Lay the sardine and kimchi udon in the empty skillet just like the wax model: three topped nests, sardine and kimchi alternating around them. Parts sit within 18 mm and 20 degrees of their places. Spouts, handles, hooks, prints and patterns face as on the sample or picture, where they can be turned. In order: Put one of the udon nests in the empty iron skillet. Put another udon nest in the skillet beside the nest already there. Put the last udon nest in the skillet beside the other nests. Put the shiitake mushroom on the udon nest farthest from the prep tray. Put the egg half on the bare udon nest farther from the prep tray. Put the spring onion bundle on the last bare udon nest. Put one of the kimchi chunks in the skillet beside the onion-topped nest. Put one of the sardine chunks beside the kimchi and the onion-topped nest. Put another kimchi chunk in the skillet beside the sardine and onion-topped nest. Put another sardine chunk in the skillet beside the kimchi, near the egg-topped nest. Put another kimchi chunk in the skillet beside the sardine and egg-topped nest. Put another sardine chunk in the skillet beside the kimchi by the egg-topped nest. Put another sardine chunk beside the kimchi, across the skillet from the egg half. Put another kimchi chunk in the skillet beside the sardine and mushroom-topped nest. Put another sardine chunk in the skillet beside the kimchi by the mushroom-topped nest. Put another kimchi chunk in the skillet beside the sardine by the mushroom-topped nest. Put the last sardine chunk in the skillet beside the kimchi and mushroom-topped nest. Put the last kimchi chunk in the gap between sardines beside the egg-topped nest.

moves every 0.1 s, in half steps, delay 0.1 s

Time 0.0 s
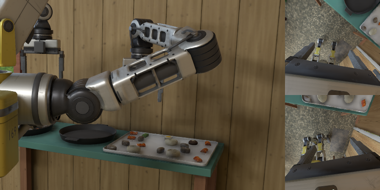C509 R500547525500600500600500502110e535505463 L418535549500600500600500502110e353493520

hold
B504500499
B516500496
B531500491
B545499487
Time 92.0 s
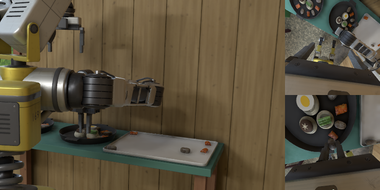C509 R444594598501600500593499463021e508547565 L428514593500600500600500493110e368487564

R485536505500498500500
R500526500
R502516499501500502508
R502508499
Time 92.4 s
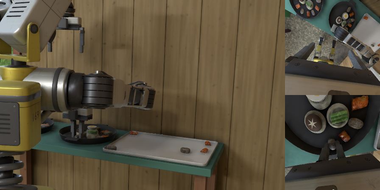C509 R439602599501600499594499465021e502551567 L428514593500600500600500493110e368487564

hold
R500500500
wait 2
R500488500
R504472499
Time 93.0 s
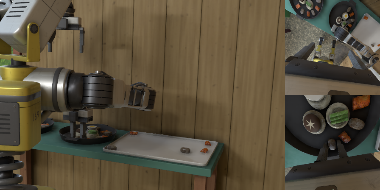C509 R439603599500600499594500465029e503552567 L428514593500600500600500493110e368487564

R522456496502500499500
R548450491
R578462487502502499500
R600482483502502499500
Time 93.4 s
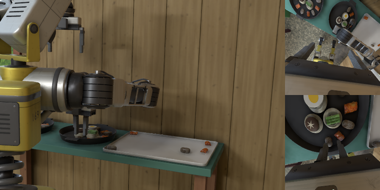C509 R444595599500600500594500465029e507548565 L428514593500600500600500493110e368487564

R610494482504502499500
R612498481503502497500
R612500481501502497500
R610502480501502497500
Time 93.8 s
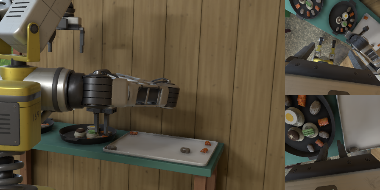C509 R466592595501600503593500463029e524546552 L428514593500600500600500493110e368487564

R610502480502502499500
R610500482504504499500
R612500481
R612500481501502497500
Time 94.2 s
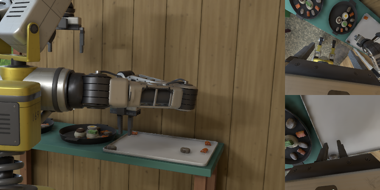C509 R490592591501600505592500462029e536544534 L428514593500600500600500493110e368487564

R612500481503502497500
R610500482
R610500480502504499500
R610500482504504499500
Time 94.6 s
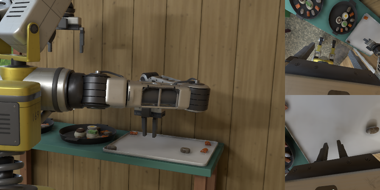C509 R516592586503600506592500460029e543540514 L428514593500600500600500493110e368487564

R610500482
R612500481503502497500
R612500481
R610500480504502499500
